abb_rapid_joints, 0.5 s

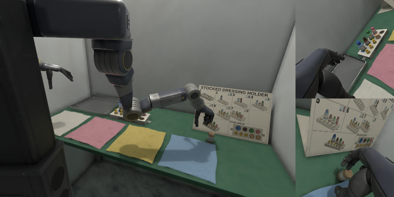R joints 22 34 60 87 -18 -68 -19, 314 -641 108, 1 -1 -100, 40 -92 1, 46, tips 14 16 124, 24 78 125, 6 77 125, -10 40 66, -21 39 60. L joints 22 28 -1 117 54 -111 -36, 432 173 288, 16 -21 -97, -60 76 -26, 96, tips 15 12 123, 21 -106 124, 4 -106 125, -13 -107 122, -28 -104 102. Torso joints 639. Base. Camera -436 -315 541, 93 -2 -36, -1 -100 3
T_ROB_R: MoveAbsJ [21.8,34.0,59.7,87.3,-17.9,-68.0,-18.8], vmax, fine, tool0;
T_ROB_R: g_MoveTo 46.1;
T_ROB_R: Set_thumb [14.4,16.2,123.9];
T_ROB_R: Set_index [23.8,77.5,125.3];
T_ROB_R: Set_middle [6.0,77.0,125.0];
T_ROB_R: Set_ring [-10.0,40.2,65.9];
T_ROB_R: Set_little [-21.5,39.2,59.7];
T_ROB_L: MoveAbsJ [21.7,27.7,-0.7,116.7,54.4,-111.3,-36.5], vmax, fine, tool0;
T_ROB_L: g_MoveTo 96.0;
T_ROB_L: Set_thumb [15.1,12.0,123.1];
T_ROB_L: Set_index [21.1,-105.7,124.2];
T_ROB_L: Set_middle [4.0,-106.2,125.3];
T_ROB_L: Set_ring [-12.5,-106.9,121.6];
T_ROB_L: Set_little [-28.1,-104.4,102.2];
Set_torso [638.8];
Set_base [0.0,0.0,0.0];

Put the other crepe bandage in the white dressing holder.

T_ROB_R: MoveAbsJ [35.4,39.4,57.4,73.9,-15.9,-61.9,-27.7], vmax, fine, tool0;
T_ROB_R: g_MoveTo 46.2;
T_ROB_R: Set_thumb [14.5,16.0,123.9];
T_ROB_R: Set_index [23.7,77.7,125.3];
T_ROB_R: Set_middle [5.9,77.1,124.9];
T_ROB_R: Set_ring [-10.0,40.2,65.2];
T_ROB_R: Set_little [-21.1,39.2,59.4];
T_ROB_L: MoveAbsJ [21.7,27.8,-0.7,116.7,54.4,-111.4,-36.4], vmax, fine, tool0;
Set_base [0.0,-0.1,0.0];
